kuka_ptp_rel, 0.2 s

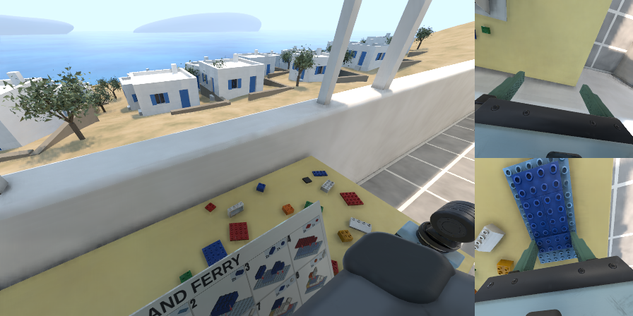R joints 121 131 -121 122 72 -66 -94, 148 -573 32, 2 -1 -100, -100 1 -2, 62. L joints 143 61 -84 99 107 -114 42, 462 369 399, 1 0 -100, 0 100 0, 110. Torso joints 381. Base. Head -31 37. Camera 197 -43 578, 69 -41 -60, -51 -86 0

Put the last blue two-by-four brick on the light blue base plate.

R: PTP_REL {A1 0.12, A2 -0.32, A3 -0.91, A4 -0.19, A5 -0.91, A6 0.79, A7 0.61}
R: GRIP(52.9)
L: PTP_REL {A1 0.02, A2 -0.09, A3 0.00, A4 -0.04, A5 0.01, A6 -0.02, A7 0.06}
